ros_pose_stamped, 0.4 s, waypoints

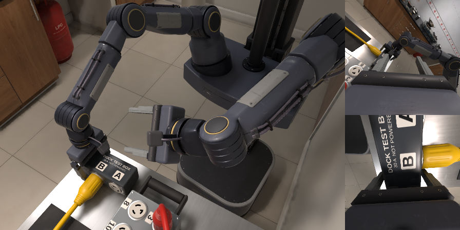R 650 -205 19, -1 9 -100, 99 12 0, 102. L 629 -22 317, 10 -89 -45, -70 -39 60, 76. Camera 883 276 821, -52 -39 -76, -60 80 0
right_pose: {position: {x: 0.6496, y: -0.2048, z: 0.0193}, orientation: {x: -0.661, y: -0.749, z: -0.028, w: 0.034}}
right_gripper: {position: 0.1024}
left_pose: {position: {x: 0.6286, y: -0.0220, z: 0.3168}, orientation: {x: 0.797, y: -0.299, z: 0.240, w: 0.466}}
left_gripper: {position: 0.0760}

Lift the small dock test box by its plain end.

right_pose: {position: {x: 0.6492, y: -0.2049, z: 0.0189}, orientation: {x: -0.662, y: -0.749, z: -0.030, w: 0.033}}
right_gripper: {position: 0.0624}
left_pose: {position: {x: 0.6288, y: -0.0220, z: 0.3168}, orientation: {x: 0.797, y: -0.299, z: 0.240, w: 0.466}}
